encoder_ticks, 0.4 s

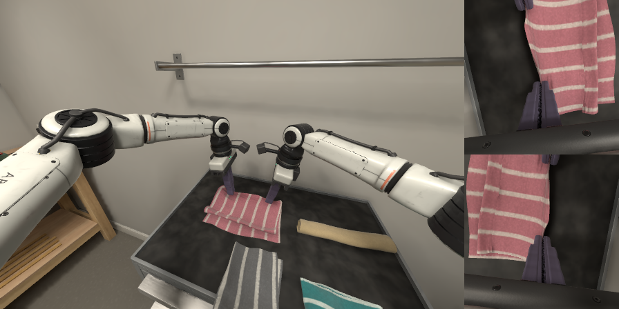R joints 91 6 -87 53 93 -83 -38, 596 1 999, 7 18 -98, 100 -8 6, 2. L joints 106 22 -115 63 117 -73 -61, 601 148 1000, 5 -15 -99, -99 8 -6, 2. Torso joints 404. Base. Head 15 28. Camera 158 24 1401, 85 23 -47, 26 -97 0
3085,2115,1062,2655,3105,1105,1612,2,3249,2304,738,2763,3382,1218,1357,2,404,0,0,2048,2219,2366

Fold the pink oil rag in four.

3130,2160,1065,2776,3060,1116,1686,3,3318,2357,740,2882,3337,1272,1421,3,402,0,0,2048,2219,2366
